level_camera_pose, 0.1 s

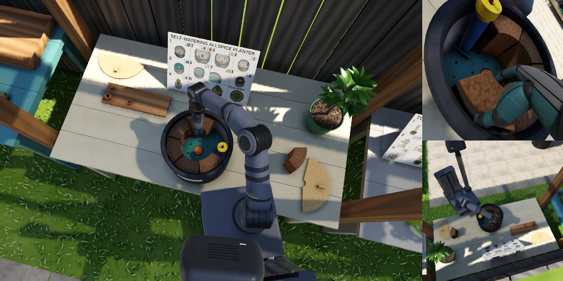R -49 1218 436, 4 96 29, -15 29 -94, 52, tips 12 8 104, 20 73 105, 5 73 105. Base. Camera 1395, 0 96 28, 100 0 0
R488805359504596529485529406052t500500500i500500500m500500500 B500500500

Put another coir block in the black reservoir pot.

R488806359504596529485529406037t502533492i499482498m500480495
